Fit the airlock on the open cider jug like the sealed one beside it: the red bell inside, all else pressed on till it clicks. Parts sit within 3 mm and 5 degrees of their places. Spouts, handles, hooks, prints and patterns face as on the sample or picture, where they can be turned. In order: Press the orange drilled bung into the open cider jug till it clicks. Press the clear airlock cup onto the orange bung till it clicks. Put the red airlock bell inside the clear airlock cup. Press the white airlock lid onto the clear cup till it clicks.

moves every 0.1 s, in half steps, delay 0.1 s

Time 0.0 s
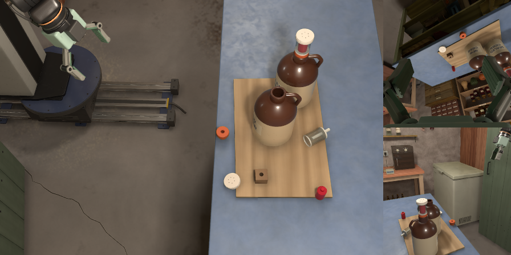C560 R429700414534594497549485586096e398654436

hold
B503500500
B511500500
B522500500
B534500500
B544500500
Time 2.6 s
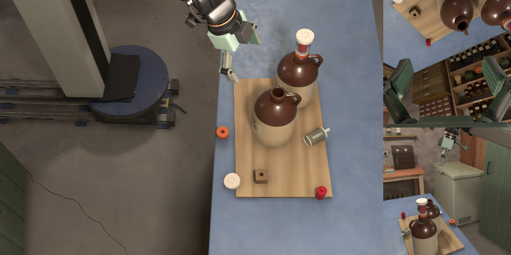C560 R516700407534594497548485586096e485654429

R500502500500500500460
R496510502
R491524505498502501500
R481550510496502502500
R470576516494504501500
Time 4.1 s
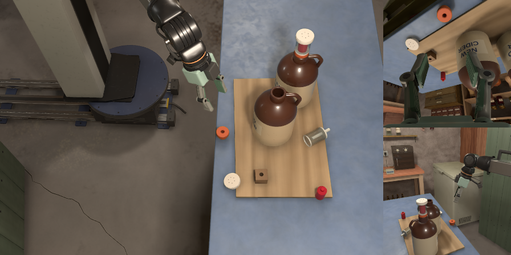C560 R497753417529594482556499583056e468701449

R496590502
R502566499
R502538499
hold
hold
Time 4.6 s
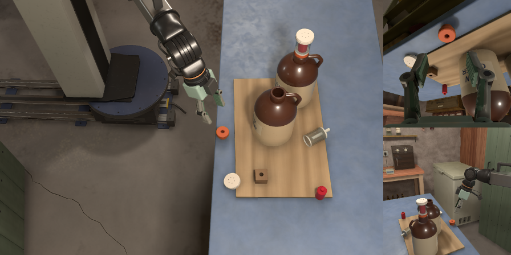C560 R496766417528594481556500583056e468712450

R500502500
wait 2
R504512498
R509528495
R515554490
R519574485
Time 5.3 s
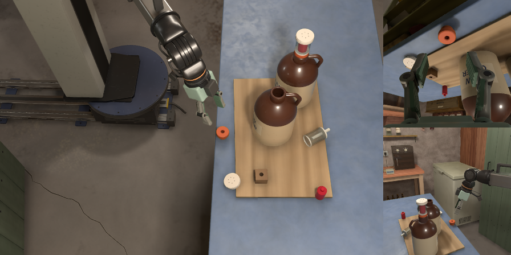C560 R497768416528594481556500583056e469715449

R521582484
R519580485
R519568488
R513554491
R510534493
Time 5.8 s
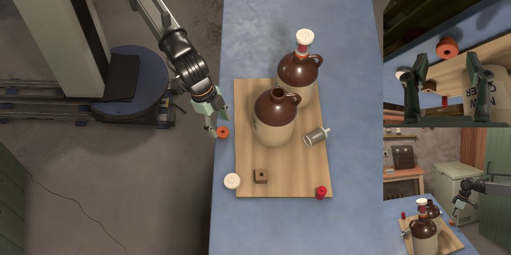C560 R501783414528594481556500583056e473728446

hold
R502506499
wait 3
R500502500
hold
R500504500500500500460
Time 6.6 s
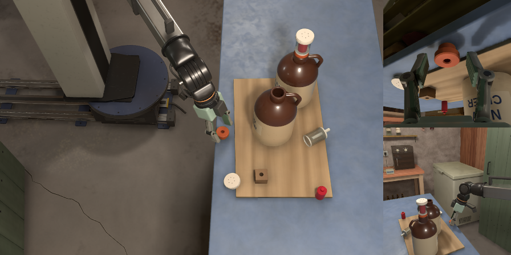C560 R501786413528594481556500583056e473730446

R500502500498500501460
R500500500498500501460
R500500500500500500460
R500500500500500500490
R500500500500500500490
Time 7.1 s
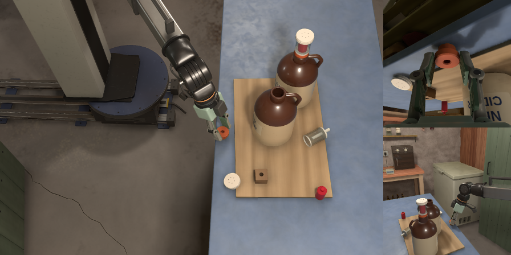C560 R502786413528594480556500583036e473730446

R500498500500500500490
R501488502
R501474502
R505450502
R513428502500498500500
R527402504500494500500
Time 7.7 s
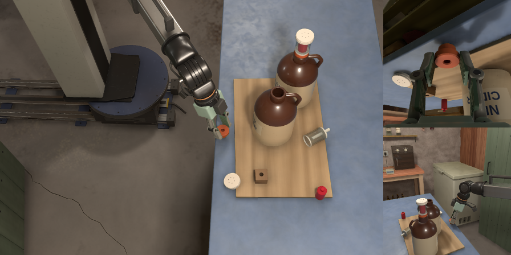C560 R502782413528594480556500583036e474725446

R542382507500490500500
R554368508500488500500
R561360509500486500500
R564356510500486500500
R564356510500486500500
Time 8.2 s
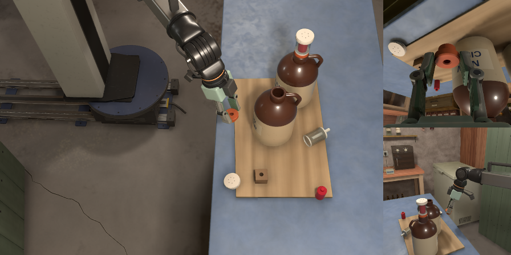C560 R510758414529594482551501586036e482703446

R569360511500486500500
R574368511500486500500
R578394511500488500500
R579424513
R568460510500494500500
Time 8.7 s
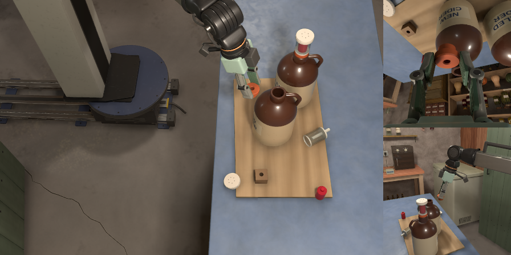C560 R524733416530594485543501590036e494683445

R554484508
R532498506
R517502502
hold
hold
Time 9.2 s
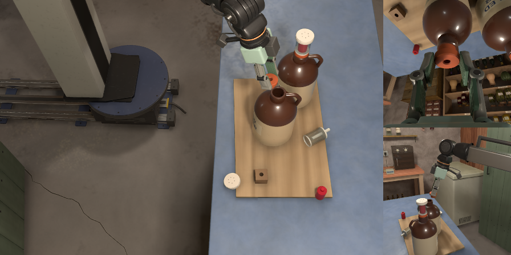C560 R532730418531594485541501591036e500681446

hold
hold
R511506494
R522510491502500499500
R531520486
R531526486
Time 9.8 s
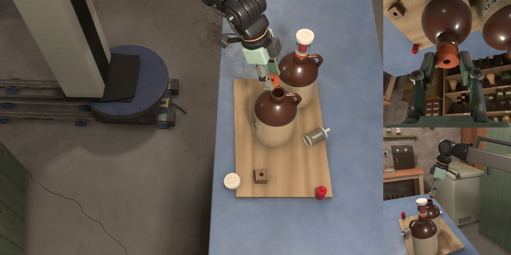C560 R534731417531594486541500591036e503682444

R524532490
R512534494
R505536497
R502536499
R500532500
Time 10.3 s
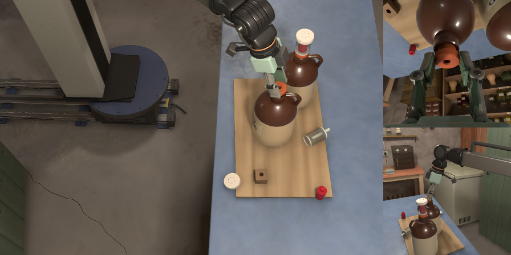C560 R538737415531594486541500591036e505688443

R500530500
R500538500
R500544500
hold
hold
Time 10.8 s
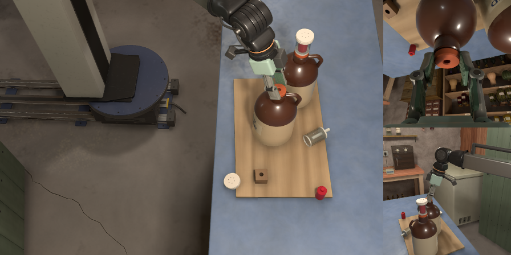C560 R538738415533593485541501591036e505689443

hold
hold
R502528499
R502516499
R502508499
